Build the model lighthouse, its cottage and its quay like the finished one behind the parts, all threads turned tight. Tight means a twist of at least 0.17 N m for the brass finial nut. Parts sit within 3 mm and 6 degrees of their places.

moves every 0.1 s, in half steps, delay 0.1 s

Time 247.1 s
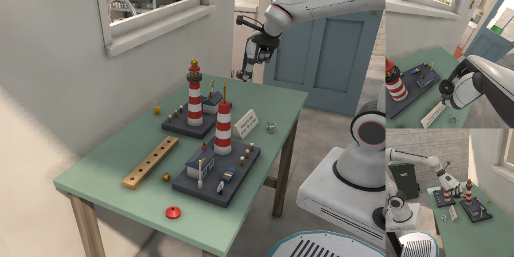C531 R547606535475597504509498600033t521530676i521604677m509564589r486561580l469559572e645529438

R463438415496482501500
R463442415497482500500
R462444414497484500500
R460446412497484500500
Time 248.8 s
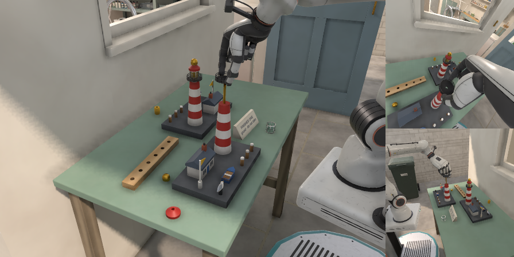C531 R524588482475597495481500598033t521530676i521604677m509564589r486561580l469559572e654530449

hold
R503500503
Rt500512498
hold
R500498500
hold
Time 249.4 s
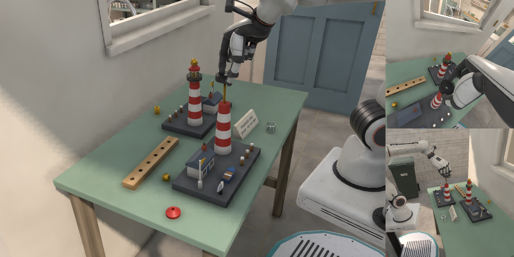C531 R524588482475597495481500598032t521530676i521604677m509564589r486561580l469559572e655530449

hold
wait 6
R503502500
R504506502498500501500
R504508502
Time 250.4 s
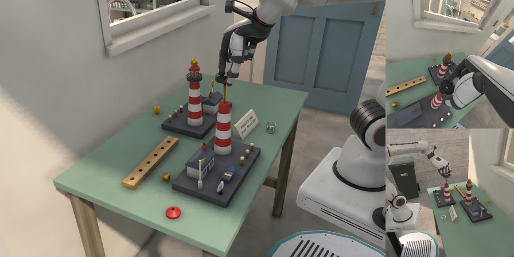C531 R524588482475597495480500598032t521531676i521604677m509564589r486561580l469559572e655530449

R504510502
R503510500
R500510500
R500508500
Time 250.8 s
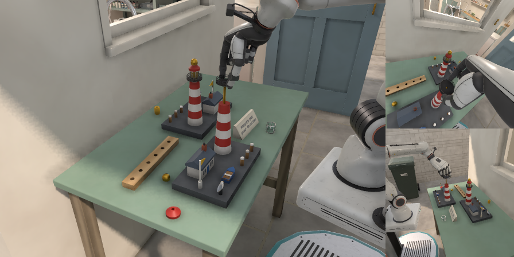C531 R525590482474597495481500598032t521531676i521604677m509564589r486561580l469559572e655530448

hold
hold
hold
R501514502
R501532502
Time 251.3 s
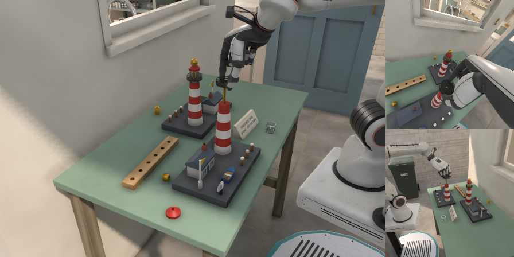C531 R525591482474597495480500598032t521531676i521604677m509564589r486561580l469559572e655530448

R501550502
R503554500
R503550500
R501536502
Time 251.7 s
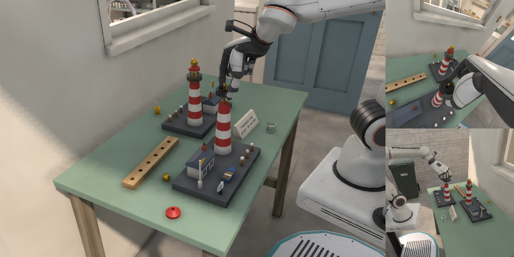C531 R525601482475597495481500598032t521531676i521604678m509564589r486561580l469559572e655530448

R501524502
R503514500
hold
hold
